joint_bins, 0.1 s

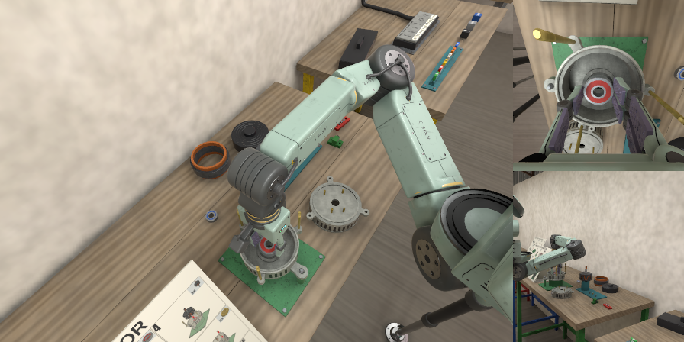R joints 29 112 -70 127 -61 92 0, 483 225 114, 0 0 -100, 97 22 0, 45. Torso joints 618. Base. Camera 266 353 700, 53 -31 -79, -61 -79 -10

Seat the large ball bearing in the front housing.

128 127 126 129 126 127 128 77 128 128 128 128
